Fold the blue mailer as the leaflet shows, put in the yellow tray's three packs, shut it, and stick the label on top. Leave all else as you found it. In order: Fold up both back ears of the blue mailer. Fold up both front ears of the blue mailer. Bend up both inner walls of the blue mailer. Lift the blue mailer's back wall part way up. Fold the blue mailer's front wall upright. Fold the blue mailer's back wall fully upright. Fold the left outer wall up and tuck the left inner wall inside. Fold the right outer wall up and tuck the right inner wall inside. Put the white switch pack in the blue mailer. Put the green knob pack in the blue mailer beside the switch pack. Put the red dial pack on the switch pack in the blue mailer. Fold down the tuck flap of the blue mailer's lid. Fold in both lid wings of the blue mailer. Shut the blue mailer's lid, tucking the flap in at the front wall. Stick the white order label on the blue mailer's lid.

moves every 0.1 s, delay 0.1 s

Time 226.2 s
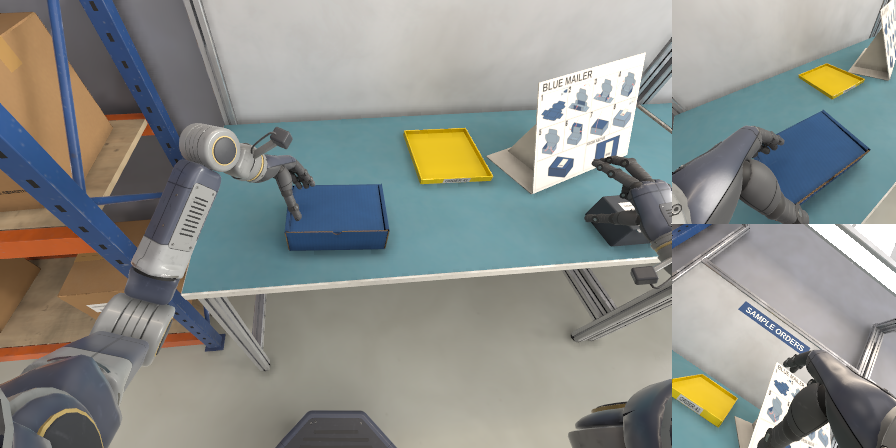C552 R632608356483553583489415552096t515488623i524606624m506606626r490540566l479539559e607608236 L479618360543589483484489402084t515500625i521402626m504401625r488402621l472404606e420614285 E500552

R498472498 L479481479511507505500t500488500i500511500m500512500r500512500l501511502
R498475498 L477478475513509506500t500487500i500512500m500512500r500512500l501511501
R499482499 L476477474513510507500t500487500i500512500m500512500r500512500l500512500
R499491499 L476477474513510507500t500490500i500512500m500512500r500512500l500511500
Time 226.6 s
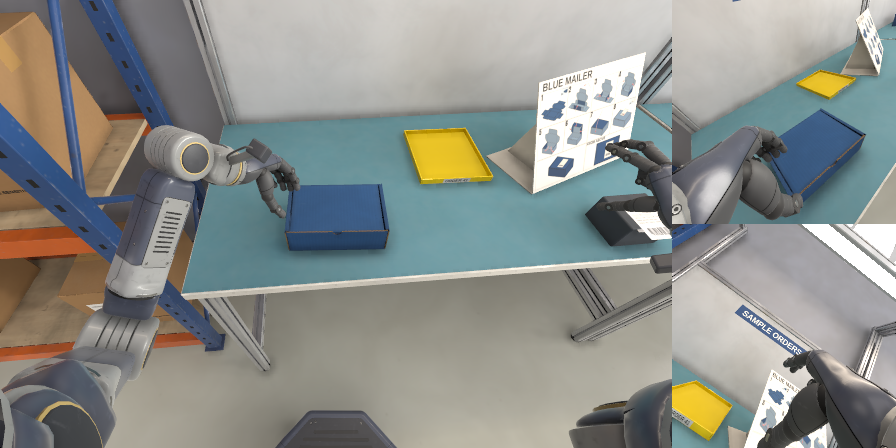C552 R632598356483553583489415552096t515488623i524606624m506606626r490540566l479539559e610604235 L471610351533594494473504404054t515485624i521417626m504416625r488417621l473418609e415616279 E500552

R499497499 L475476474513509506500t500491500i500512500m500512500r500512500l500511500
L475476474514509506500t500491500i500512500m500512500r500512500l500511500
L475477474514510507500t500490500i500513500m500512500r500512500l500511500
L476478474513510507500t500490500i500506500m500511500r500510500l500505500
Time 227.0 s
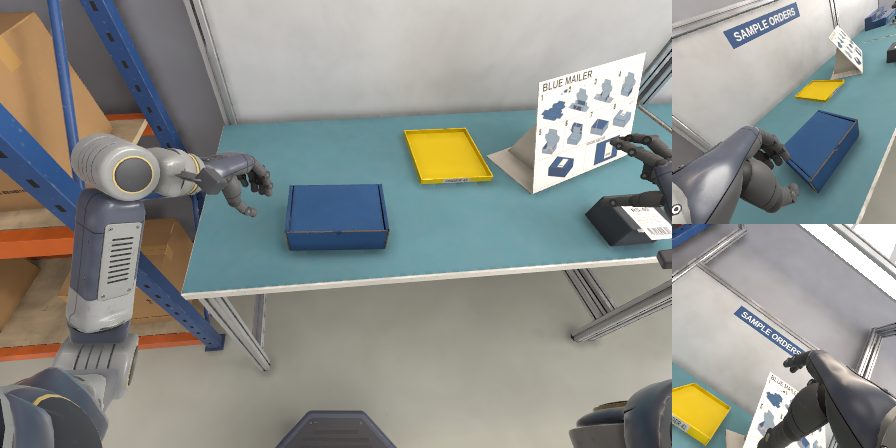C552 R632597356483553583489415552096t515488623i524606624m506606626r490540566l479539559e610604234 L459600341524596511458521412027t515474625i521432626m504432625r488432622l472432609e410617271 E500552

L477480476511509506500t500496500i500506500m500505500r500505500l500504500
L482485482508506504500t500497500m500503500r500503500e490498489
L489490488506504502500t501495498i500505499m500501499e492498492
L494495494503502501500t500498500i500501500m500501500e496499497
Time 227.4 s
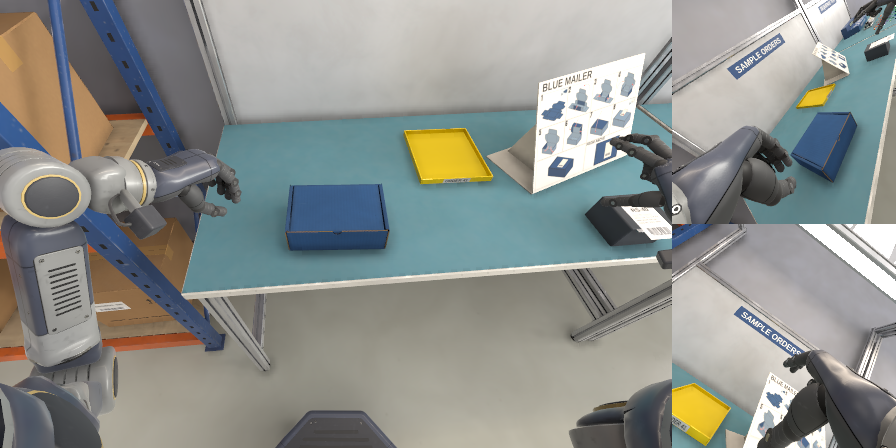C552 R632597357483553583489415552096t515488623i524606624m506606626r490540566l479539559e611604235 L451592332518595524447530421013t515467625i521440626m504439625r488440622l472438609e406617266 E500552

Le499499500
Li500499500
hold
hold
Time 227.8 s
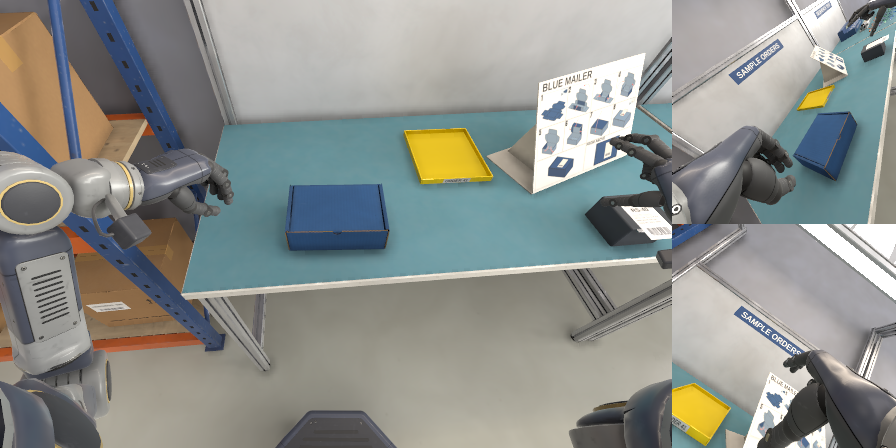C552 R632597356483553583489415552096t515488623i524606624m506606626r490540566l479539559e610604235 L450591332518595525446531422011t515466625i521441625m504440625r488440622l472438609e406617266 E500552

hold
hold
hold
L498500499
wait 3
B500497499
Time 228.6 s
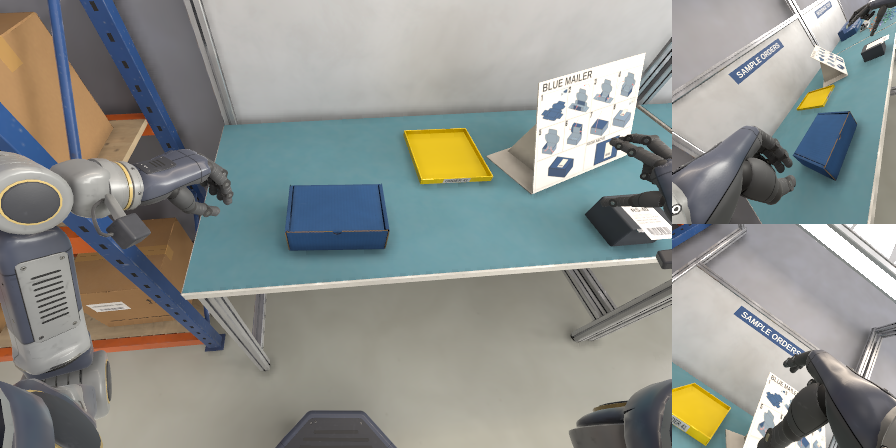C552 R632597356483553583489415552096t515488623i524606624m506606626r490540566l479539559e610604234 L450592332518595525446531422011t515466625i521441625m504440625r488440622l472438609e406617266 E500552

B500488495
L501499498 B500475490
B500462485
B499453482
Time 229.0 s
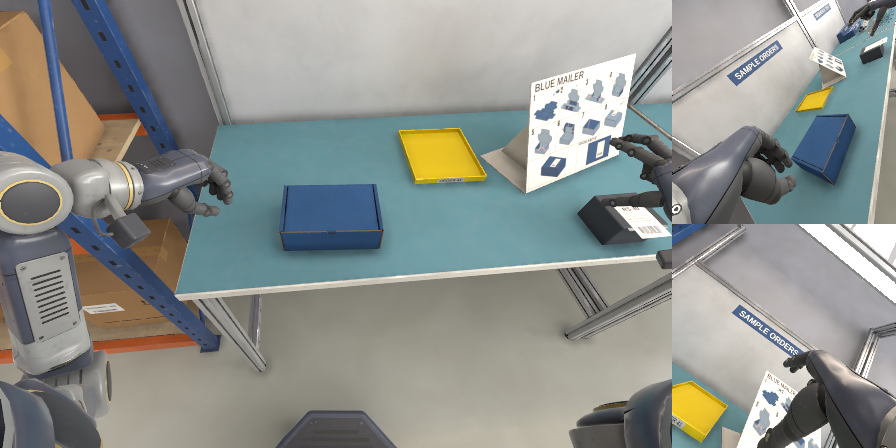C552 R633596356483553583488415552096t515488623i524606624m506606626r490540566l479539559e616604234 L451592331518595525446531422011t515466625i521441625m504440625r488440622l472438609e412617267 E500552

R507502499500500501500 B499448480
B500448480
B500452481
R495498499 B499461484
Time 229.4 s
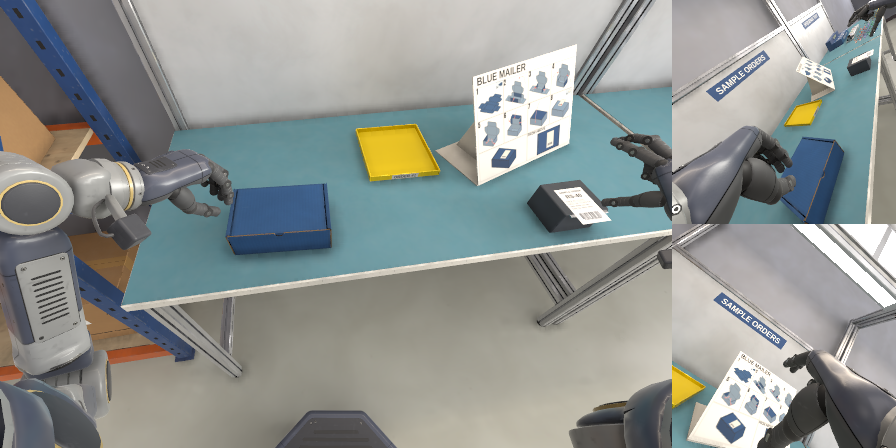C552 R632597357483553583490415552096t515488623i524606624m506606626r490540566l479539559e612604234 L449591331517595525445531422011t515466625i521441625m504440625r488440622l472438609e407617267 E500552

B499472488
B500485494
hold
hold
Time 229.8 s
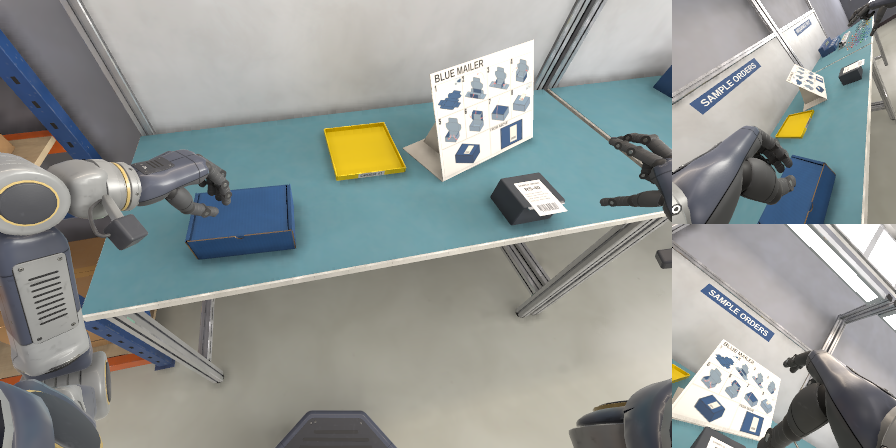C552 R631597357483553583489415552096t515488623i524606624m506606626r490540566l479539559e608604235 L448591331517595525446531422011t515466625i521441625m504440625r488440622l472438609e404617266 E500552

hold
hold
hold
hold
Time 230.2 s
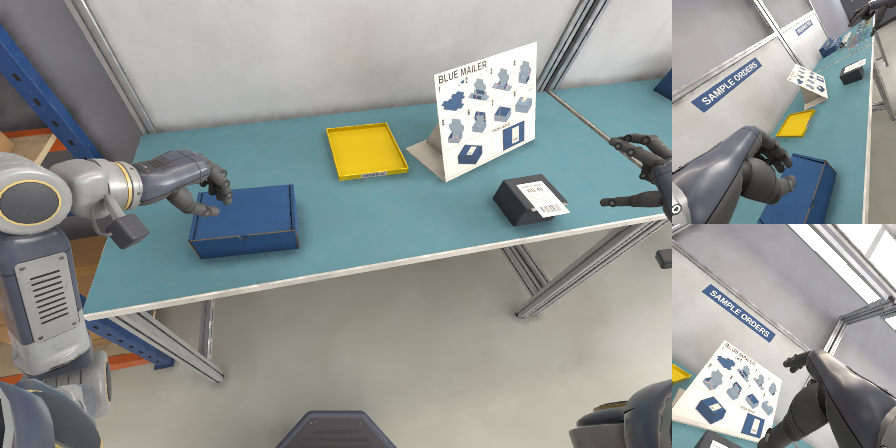C552 R632597356483553583489415552096t515488623i524606624m506606626r490540566l479539559e611604234 L450592331518595525446531422011t515466625i521441625m504440625r488440622l472438609e407617266 E500552

hold
hold
hold
hold
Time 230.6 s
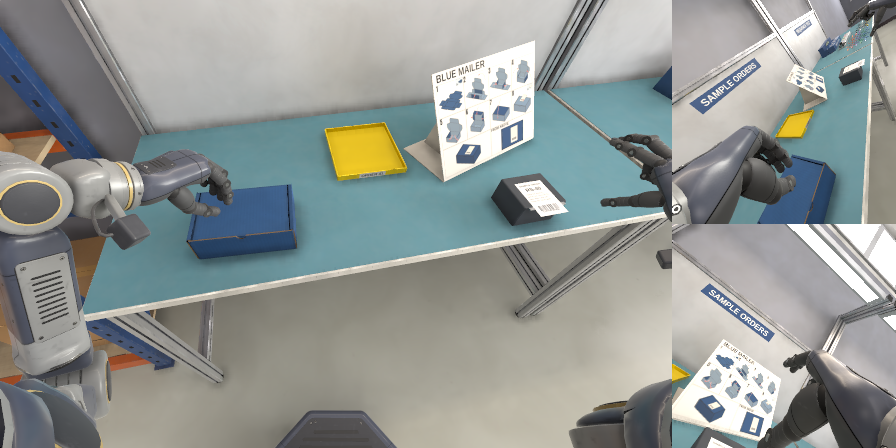C552 R632597357483553583489415552096t515488623i524606624m506606626r490540566l479539559e610604235 L450591331518595525446531422011t515466625i521441625m504440625r488440622l472438609e406617266 E500552

R499504499t500507501i500489501m500492500
R499512499t500511501i500485501m500488500
R498524499t500514501i500486501m500489500
R497534499t500512500i500488500m500489500
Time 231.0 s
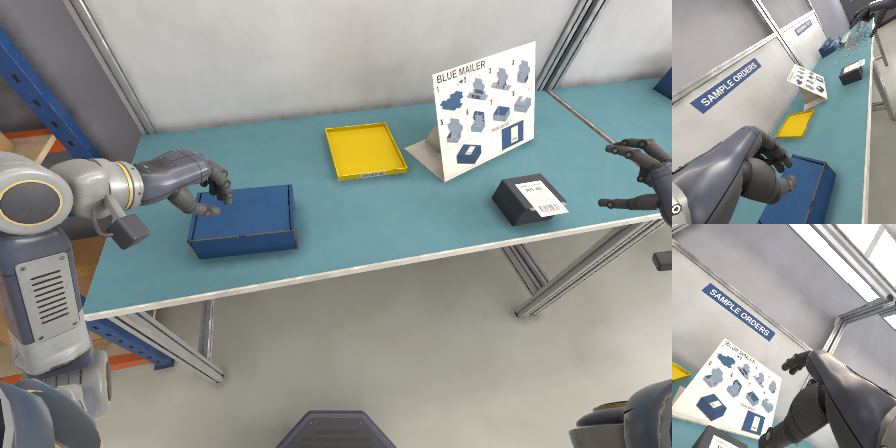C552 R632601357483553583489415552083t516497624i524593625m506597626r490540566l479539559e608607235 L450591331518595525446531422011t515466625i521441625m504440625r488440622l472438609e406617266 E500552

R498542499t499512500i500488500m500488500
R499545499t499513500i500489500m500488500
R499545499t500512500i500488500m500488500
R499541499t500511500i500488500m500488500
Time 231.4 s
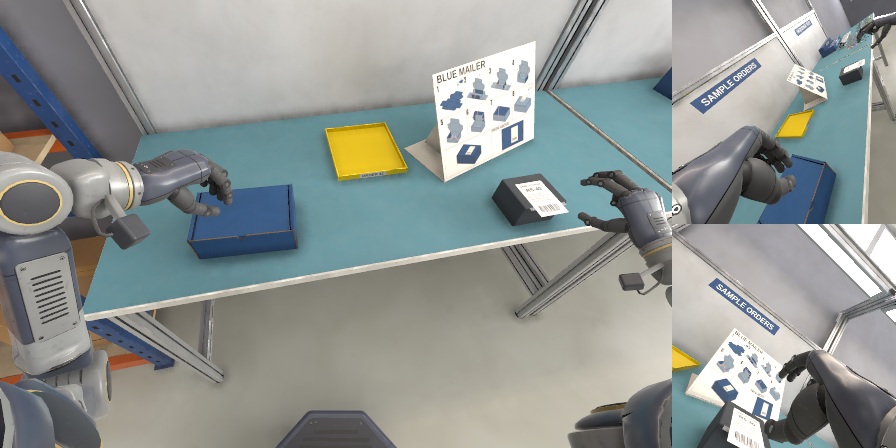C552 R631620357483553583489415552054t515512625i524579626m506583626r490540566l479539559e602613239 L450591331518595525446531422011t515466625i521441625m504440625r488440622l472438609e406617266 E500552

R500529499t500509500i500494500m500488500
R499518499t500509500i500494500m500494500
R499508498t500503500m500494500
Rt500504500
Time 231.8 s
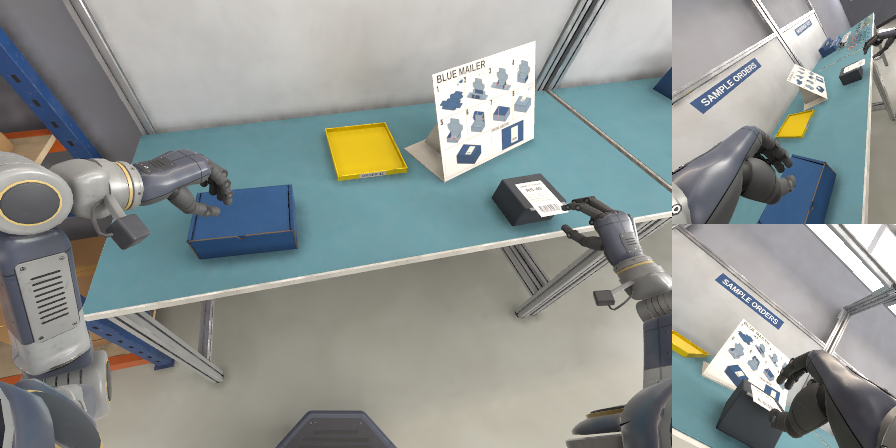C552 R631632357483553583489415552031t515524625i524569626m506570626r490540566l479539559e600615241 L450591331518595525446531422011t515466625i521441625m504440625r488440622l472438609e406617266 E500552

Rt501505499i499496499m500496499
Rt500502500i500500499m500499500
Ri500501500
Rm500501500
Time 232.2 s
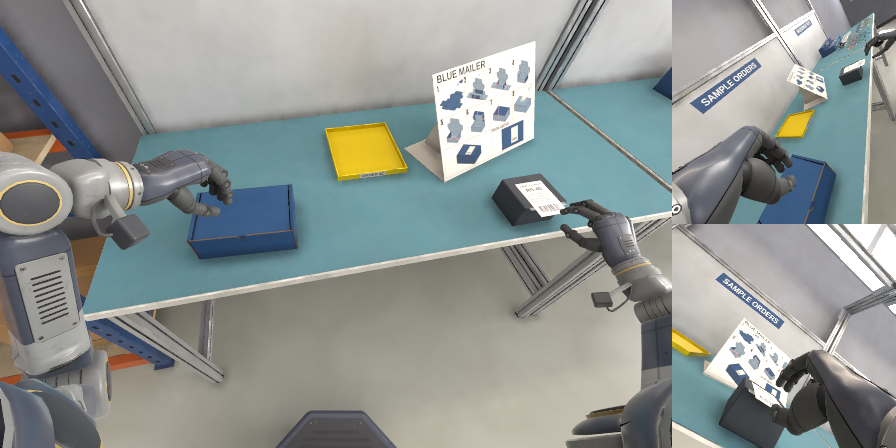C552 R631632356483553583489415552026t515527624i524567625m506567626r490540566l479539559e600615241 L450591331518595525446531422011t515466625i521441625m504440625r488440622l472438609e406617266 E500552

R500499499
hold
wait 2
R500502502
R500506504
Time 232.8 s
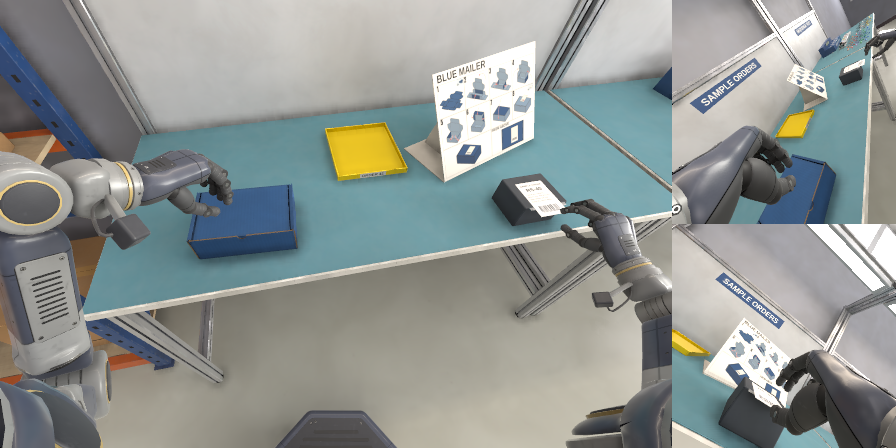C552 R632633357483553583489415552026t515526625i524568625m506567625r490540566l479539559e601615242 L450591331518595525446531422011t515466625i521441625m504440625r488440622l472438609e406617266 E500552

R500509507500499500500
R501512510
R500510512
R499507513
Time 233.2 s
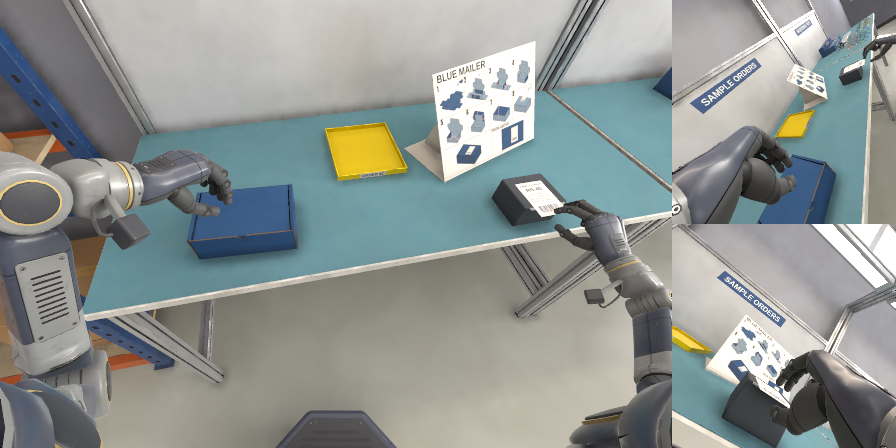C552 R632638361482553583489415552026t515526625i524568625m506567625r490540566l479539559e601614249 L450591331518595525446531422011t515466625i521441625m504440625r488440622l472438609e406617266 E500552

R498503513
R497500511
R497499508
R498499504
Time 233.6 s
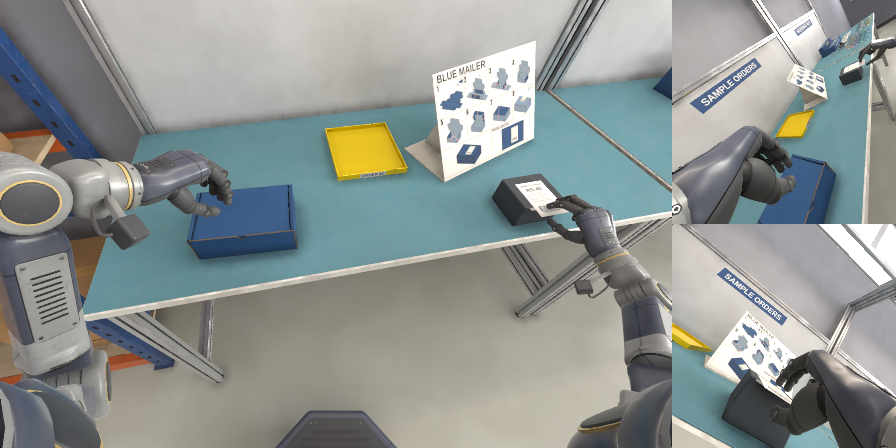C552 R631639367482553583489415552026t515526625i524568625m506567625r490540566l479539559e602613254 L450591331518595525446531422011t515466625i521441625m504440625r488440622l472438609e406617266 E500552

R499498501
hold
hold
Rt500505500i500496500m500496500
Rt500506500i500495500m500495500
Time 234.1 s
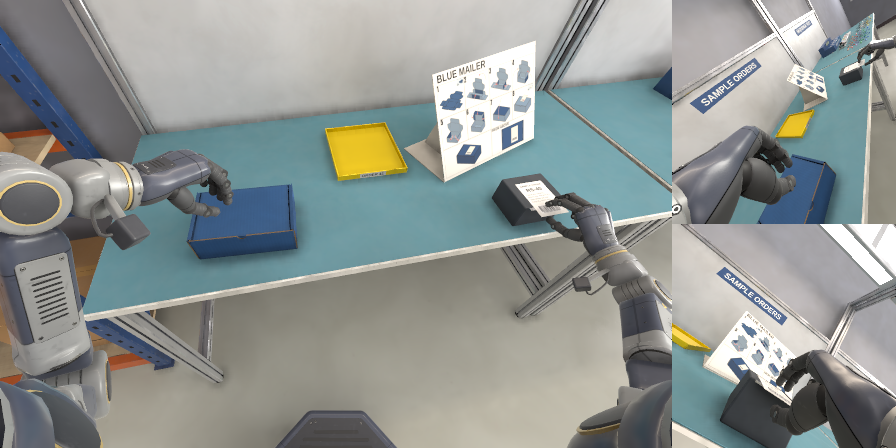C552 R631638367482553583489415552026t515526625i524567625m506567625r490540566l479539559e602612254 L450591331518595525446531422011t515466625i521441625m504440625r488440622l472438609e406617266 E500552

Rt500506500i500495500m500495500
Rt500505500i500494500m500495500
Rt500505500i500495500m500495500
Rt500505500i500494500m500495500
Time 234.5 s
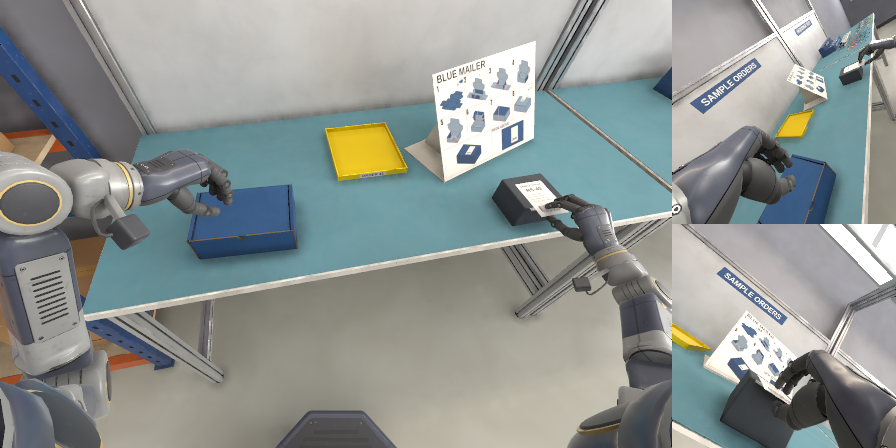C552 R631639367482553583489415552012t515534625i524560626m506561625r490540566l479539559e602612254 L450591331518595525446531422011t515466625i521441625m504440625r488440622l472438609e406617266 E500552

Rt500505500i500494500m500495500
Rt500505500i500494500m500495500
Rt500505500i500494500m500495500
Ri499498499m500499499
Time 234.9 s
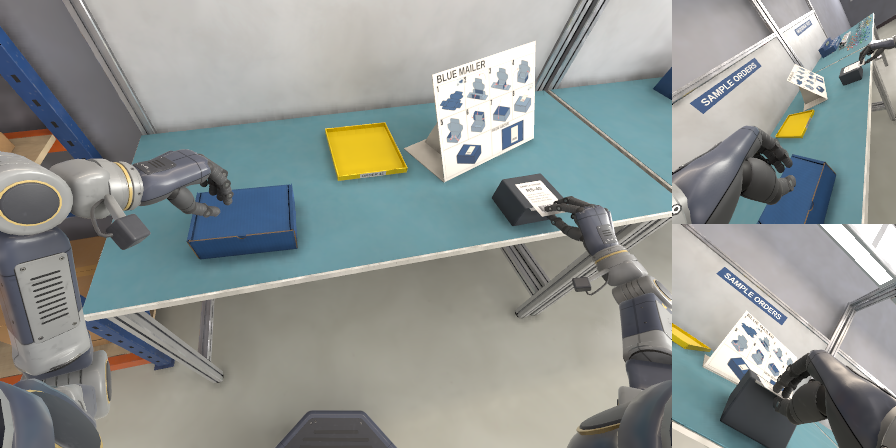C552 R631638367482553583489415552002t515538625i524555626m506555626r490540566l479539559e602612254 L450591331518595525446531422011t515466625i521441625m504440625r488440622l472438609e406617266 E500552

R499500500t501509497i498495498m500497498r500500499
Rt501516494i498493496m500494497r500500497l500500498
Rt502521492i498492496m499493497l501500497
Rt502519492i498491495r500500497
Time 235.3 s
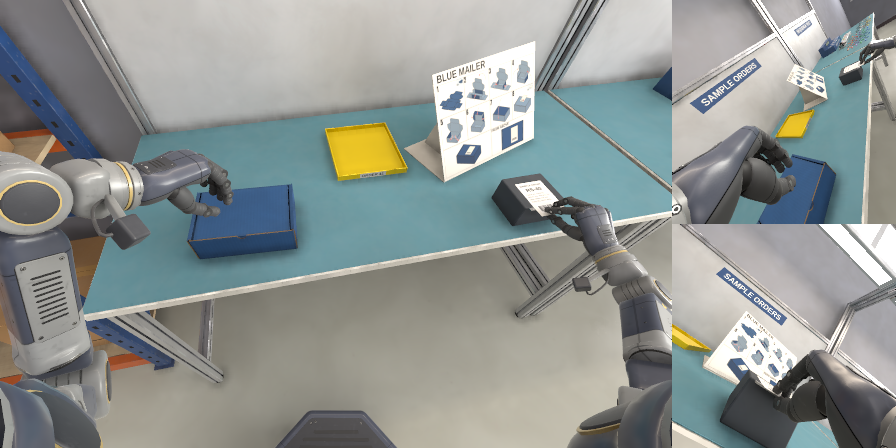C552 R631638367482553583489415551000t515540625i524554626m507554625r490540564l478539558e602612255 L450591331518595525446531422011t515466625i521441625m504440625r488440622l472438609e406617266 E500552

Rt502516493m499493496r500500497l501501498
Rt502515494i498490496m500492496r500500497l501500498
Rr500500497l500500498
Rr500500497l500500498
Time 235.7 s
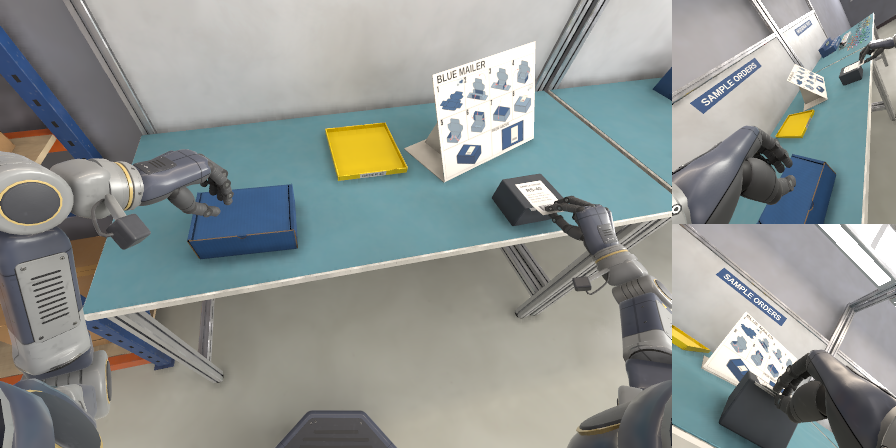C552 R631638368482552583489415551000t515542624i524554626m506554625r490540561l479540555e602612255 L450592331518595525446531422011t515466625i521441625m504440625r488440622l472438609e406617266 E500552

hold
Rr500501498l500501498
hold
R499501499
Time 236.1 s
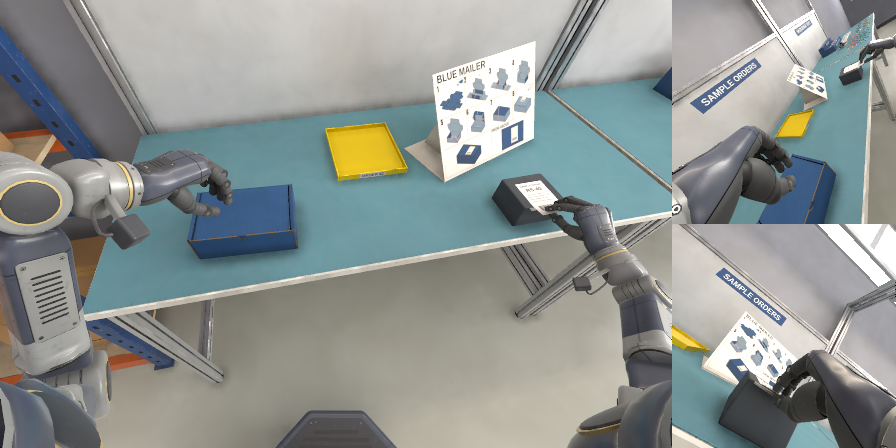C552 R631638368482552583489415551000t515542624i524554626m507554625r490541558l479541552e602612255 L450591331518595525446531422011t515466625i521441625m504440625r488440622l472438609e406617266 E500552

R499499498i497490496r499501499l500501499
R500496496
R500492493
R501489490r500501499l500500499
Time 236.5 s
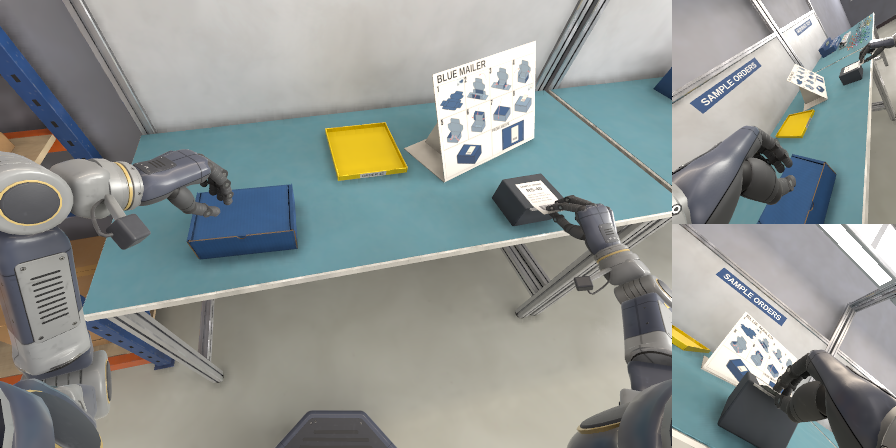C552 R631636366482553583489415552000t515543624i524553626m506553624r490541557l478542552e602613252 L450592331518595525446531422011t515466625i521441625m504440625r488440622l472438609e406617265 E500552

R502486489
R501483491
R501481492
R501479493t502507497i499494497m499496498r500501499
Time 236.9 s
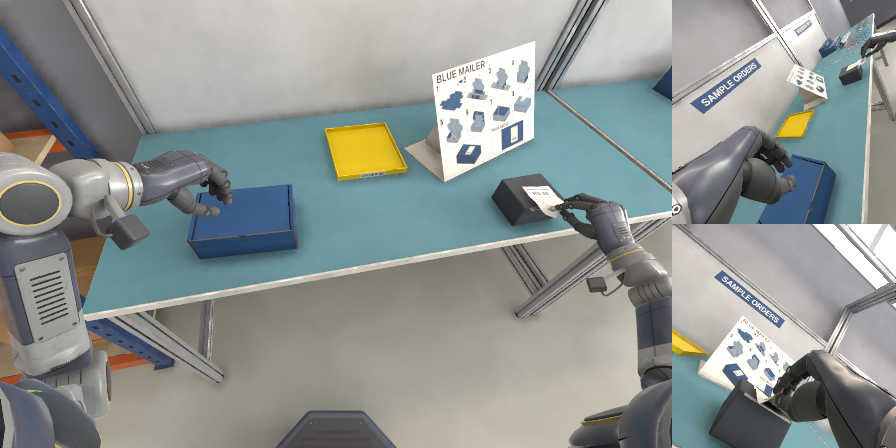C552 R632630363482553583489415552000t514543623i523552625m506553624r490542556l478542551e603613247 L450591331518595525446531422011t515466625i521441625m504440625r488440622l472438609e406617266 E500552

R501477493
R500474491t502508497i499495498
R500473491
R501473492
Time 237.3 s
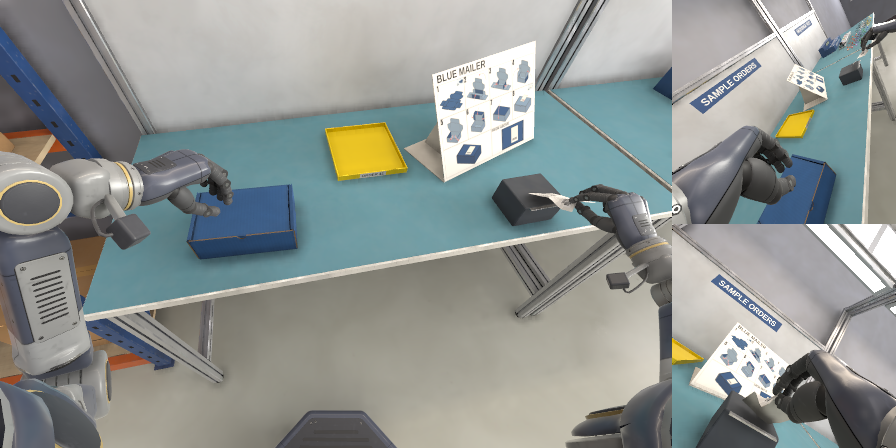C552 R633619360482553583489415552000t514543623i524552625m506553624r490543555l478542551e605611241 L450591331518595525446531422011t515466625i521441625m504440625r488440622l472438609e406617266 E500552

R501474493
R500480495
R500487497
R499493498
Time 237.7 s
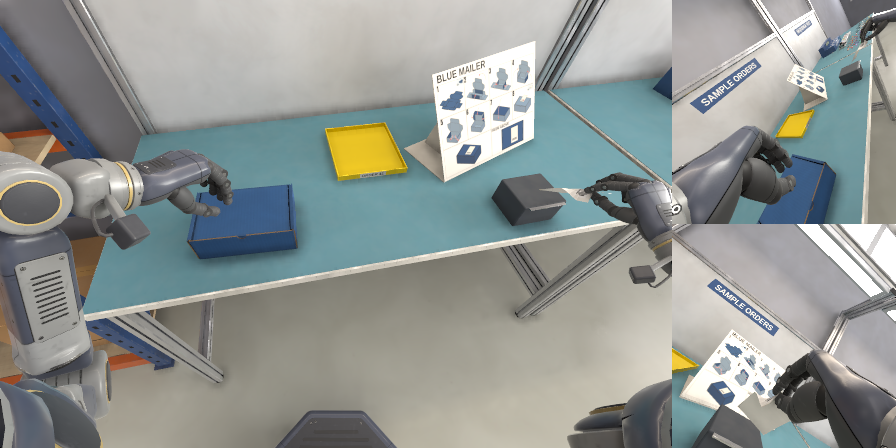C552 R633610358482553583489415552000t514543623i524552625m506553624r490543555l478542551e607608238 L450591331518595525446531422011t515466625i521441625m504440625r488440622l472438609e406617266 E500552

hold
hold
hold
R500492499
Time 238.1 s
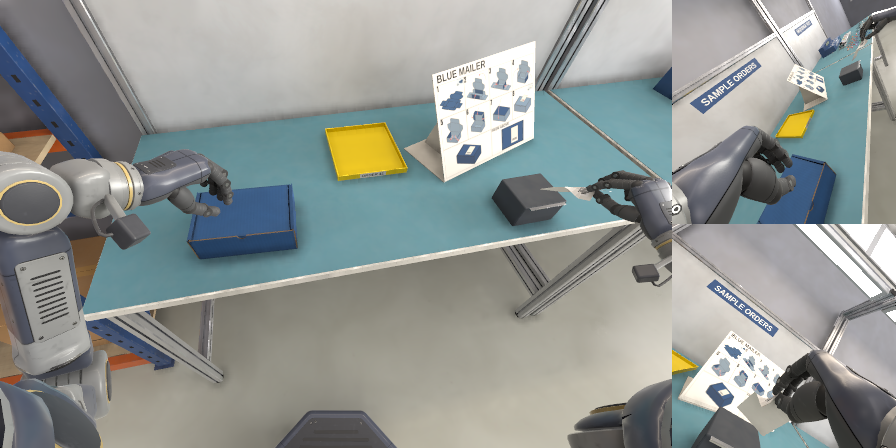C552 R633610358482553583489415552000t514543623i524552625m506553624r490543555l478542551e607608238 L450591331518595525446531422011t515466625i521441625m504440625r488440622l472438609e406617266 E500552

R499483499
R493474500
R484471502501500500500
R471477506502501500500
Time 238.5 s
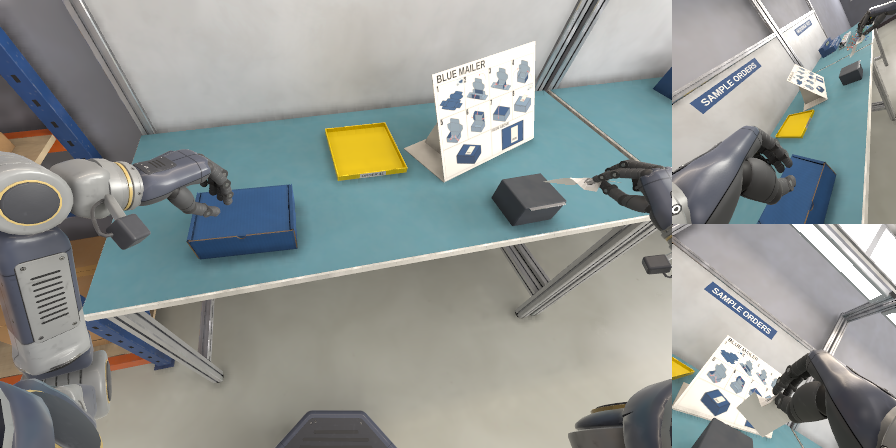C552 R630600358482553583489415552000t514543623i524552625m506553624r490543555l478542551e609606236 L450591331518595525446531422011t515466625i521441625m504440625r488440622l472438609e406617266 E500552

R460488509502502500500
R452495510502503500500
R448498511502503500500
R447499511503502500500
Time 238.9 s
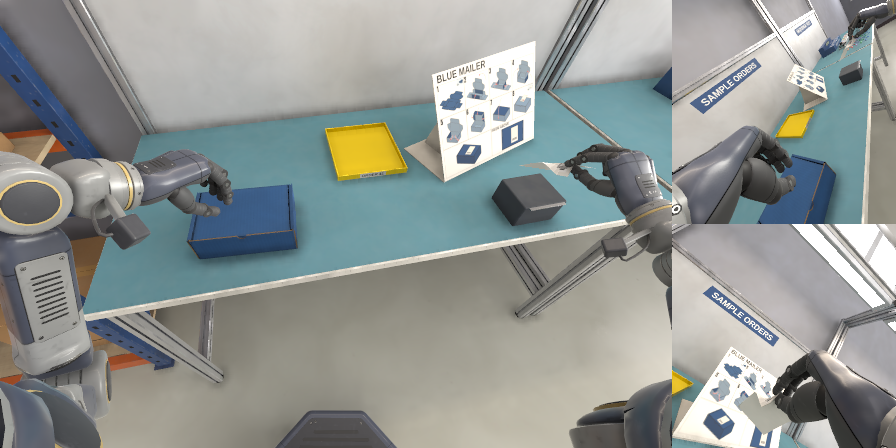C552 R610597363486551585491414550000t514543623i524552625m506553624r490543555l478542551e606610234 L450591331518595525446531422011t515466625i521441625m504440625r488440622l472438609e406617266 E500552

R448499511503502500500
R448500511502502500500
R448500511502502500500
R448500510502502501500
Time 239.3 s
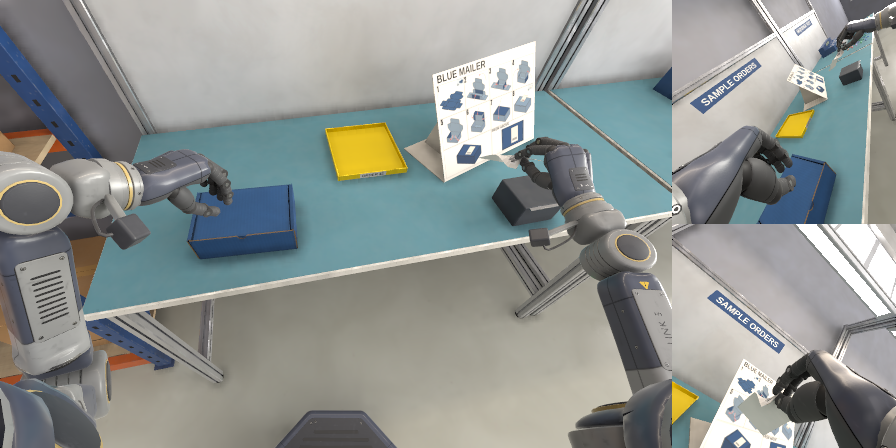C552 R587597369488547587493412547000t514543623i524552625m506553624r490543555l478542551e603613237 L450591331518595525446531422011t515466625i521441625m504440625r488440622l472438609e406617266 E500552

R448499509502503501500
R448499503502503500500
R448500496502502500500t503508497i498495498m500497499e492507512
R449500490502502500500e488510509
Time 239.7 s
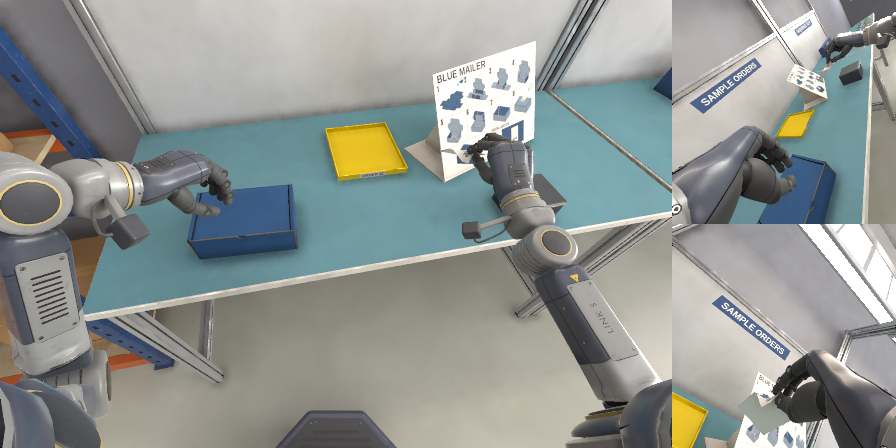C552 R564597371491545589495411545000t514543623i524552625m506552624r490543555l478542551e600616243 L450592331518595525446531422011t515466625i521441625m504440625r488440622l472438609e406617266 E500552

R449499486502502500500e483513508
R449500484502502500500e478516508
R449500484502502500500e474517508
R449500485502502500500e470517509
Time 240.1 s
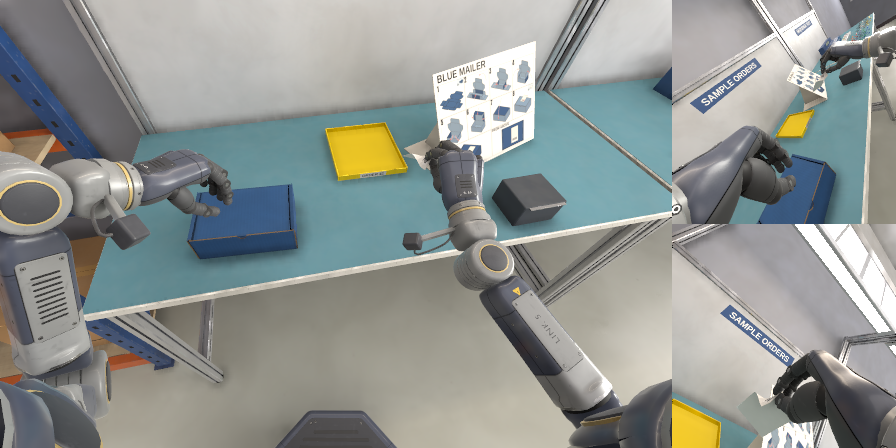C552 R542597364494542591497409542000t514543623i523552625m506552624r490543555l478542551e591622247 L450591331518595525446531422011t515466625i521441625m504440625r488440622l472438609e406617266 E500552

R449500485502502500500e466517509
R449500484502502500500e463516508
R450500484502502500500e462514507
R453500486502502500500e465510509
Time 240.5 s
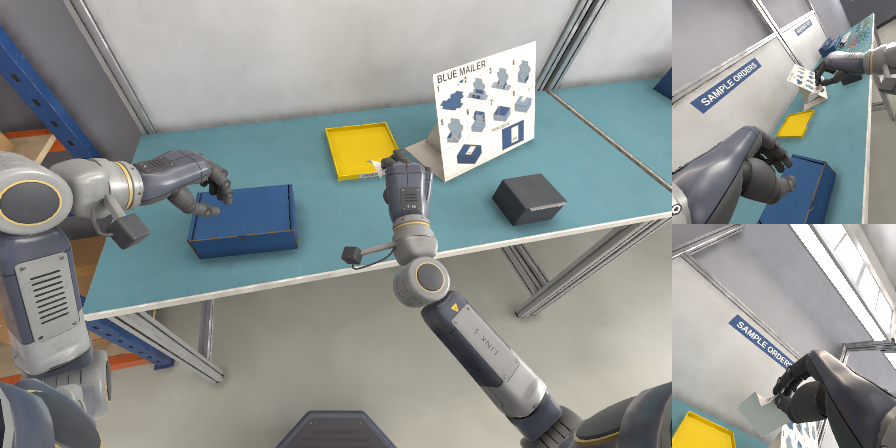C552 R519597358497539592498408539000t514543623i523552625m506552624r490543555l478542551e575630250 L450591331518595525446531422011t515466625i521441625m504440625r488440622l472438609e406617266 E500552

R457501487502502500500e478503518
R467500489e490498522
R478499492501500500500
R490499496501500500500
